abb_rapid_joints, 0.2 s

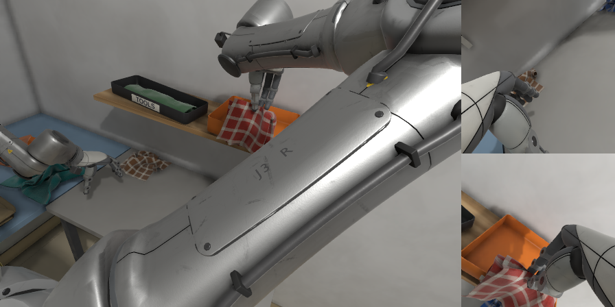R joints 136 67 -122 113 87 -51 72, 674 -207 488, 6 0 -100, 100 0 6, 2, tips 16 38 135, 25 55 136, 6 56 136, -11 52 131. L joints 73 73 -112 130 10 -51 103, 549 241 104, 4 -1 -100, -98 17 -4, 104, tips 9 10 133, 25 -112 135, 6 -113 135, -11 -113 131. Torso joints 761. Base. Camera 62 -352 752, 78 25 -57, 38 -91 13
T_ROB_R: MoveAbsJ [135.7,67.0,-122.1,113.2,87.2,-50.8,72.5], vmax, fine, tool0;
T_ROB_R: g_MoveTo 1.6;
T_ROB_R: Set_thumb [16.4,38.1,135.2];
T_ROB_R: Set_index [25.0,55.3,136.1];
T_ROB_R: Set_middle [6.4,56.5,136.1];
T_ROB_R: Set_ring [-11.0,52.4,131.3];
T_ROB_L: MoveAbsJ [73.4,73.0,-112.2,129.9,10.5,-50.5,103.0], vmax, fine, tool0;
T_ROB_L: g_MoveTo 103.7;
T_ROB_L: Set_thumb [8.8,9.8,132.8];
T_ROB_L: Set_index [24.7,-112.1,134.9];
T_ROB_L: Set_middle [6.3,-112.9,135.3];
T_ROB_L: Set_ring [-11.2,-113.0,131.1];
Set_torso [760.8];
Set_base [0.0,0.0,0.0];

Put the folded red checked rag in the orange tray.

T_ROB_R: MoveAbsJ [133.7,64.9,-122.0,109.2,86.9,-49.0,71.3], vmax, fine, tool0;
T_ROB_R: g_MoveTo 0.0;
T_ROB_R: Set_thumb [19.3,63.7,125.2];
T_ROB_R: Set_index [21.3,39.7,130.1];
T_ROB_R: Set_middle [5.9,49.1,132.5];
T_ROB_R: Set_ring [-11.0,51.4,130.8];
T_ROB_L: MoveAbsJ [73.5,73.1,-112.2,130.0,10.6,-50.5,103.0], vmax, fine, tool0;
T_ROB_L: Set_thumb [8.8,9.6,133.1];
T_ROB_L: Set_index [24.7,-112.3,134.9];
T_ROB_L: Set_middle [6.3,-112.9,134.9];
T_ROB_L: Set_ring [-11.1,-113.2,131.0];
